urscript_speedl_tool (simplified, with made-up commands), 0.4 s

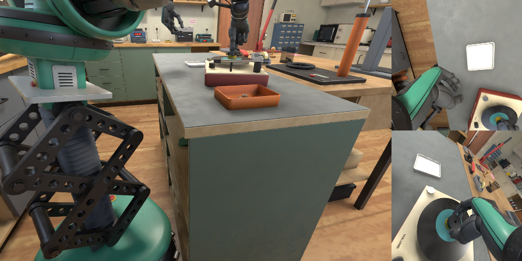R 159 90 891, -1 100 0, 27 1 96, 33, tips 14 22 124, 24 71 125, 6 70 125, -10 40 59, -21 40 54. L -76 7 1097, 60 57 -56, 42 -82 -39, 14, tips 15 -32 125, 24 -61 125, 6 -61 125, -10 -40 66, -21 -39 60. Base. Camera 1057, 1 47 88, 100 -1 0

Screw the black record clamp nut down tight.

right: speedl(in_tool([0.000, 0.000, 0.000, 0.00, 0.02, 1.81]), a=5)
right: rq_move(206)
right: set_thumb([0.003, -0.001, 0.000])
right: set_index([0.000, 0.000, 0.000])
right: set_middle([0.000, 0.000, 0.000])
right: set_ring([0.000, 0.002, -0.007])
right: set_little([-0.002, 0.005, -0.006])
left: speedl(in_tool([0.000, 0.000, 0.000, 0.00, 0.00, 0.00]), a=5)
left: rq_move(217)
left: set_thumb([0.000, 0.000, 0.000])
left: set_index([0.000, 0.000, 0.000])
left: set_middle([0.000, 0.000, 0.000])
left: set_ring([0.000, 0.000, 0.000])
left: set_little([0.000, 0.000, 0.000])
set_base([0.000, 0.000, 0.000])
